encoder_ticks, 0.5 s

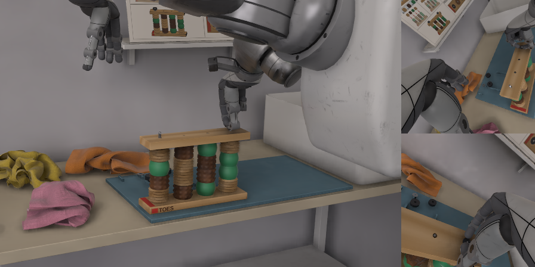R joints 78 36 -91 123 38 -98 122, 580 -24 973, 7 -2 -100, 96 -26 8, 3, tips 17 35 122, 19 61 124, 7 47 76, -11 44 67. L joints 89 89 -85 131 86 -44 26, 570 263 1130, 0 0 -100, -77 64 0, 104, tips 9 10 133, 24 -113 135, 6 -107 135, -11 -111 131. Torso joints 764. Base. Camera -527 632 1288, 86 -45 -25, -46 -89 3
2939,2456,1014,3452,2484,934,3440,3,17,35,122,19,61,124,7,47,76,-11,44,67,3058,3065,1084,3537,3021,1547,2346,104,9,10,133,24,-113,135,6,-107,135,-11,-111,131,764,0,0,2048

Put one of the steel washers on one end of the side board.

2939,2456,1014,3452,2484,934,3440,0,18,38,122,19,59,123,6,47,76,-11,44,68,3058,3065,1084,3537,3021,1547,2347,74,9,10,133,17,-112,135,7,-47,84,-10,-44,72,764,0,0,2048
